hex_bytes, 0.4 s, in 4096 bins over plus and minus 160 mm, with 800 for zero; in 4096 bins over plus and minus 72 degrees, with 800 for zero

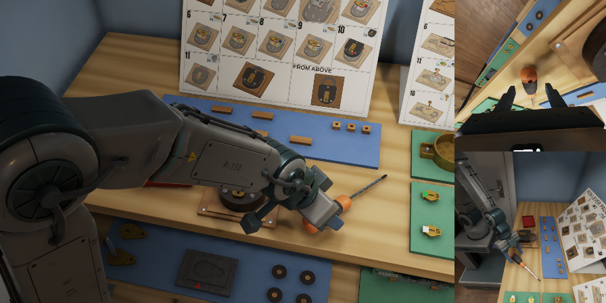R 125 696 470, 41 87 28, -57 0 82, 62. Camera 1584, -4 75 66, 100 6 0

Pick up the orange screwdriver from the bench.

8698008B08008008006EE
